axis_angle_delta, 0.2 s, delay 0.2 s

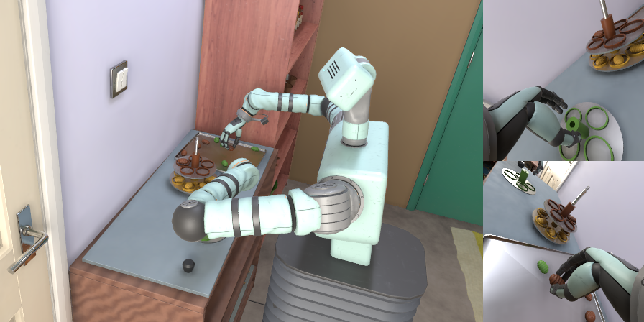R 475 -421 78, 0 1 -100, 70 71 0, 16, tips 13 24 105, 18 52 105, 3 52 105. L 415 7 86, 1 -14 -99, -100 -4 0, 45, tips 13 -10 104, 18 -68 105, 3 -68 105. Base. Camera 94 1142 948, 18 -85 -50, -95 -27 12

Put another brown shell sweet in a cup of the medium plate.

right position: -0.4 8.6 3.1; rotation: -0.05 0.03 1.00 3.7; gripper: 0.1; thumb: 0.0 0.7 -0.2; index: -0.1 -0.5 -0.1; middle: 0.0 -0.2 -0.1
left position: 0.0 0.0 0.0; gripper: 4.5; thumb: 0.0 0.1 0.0; index: 0.0 0.0 0.0; middle: 0.0 0.1 0.0
base: 0.0 0.0 0.0
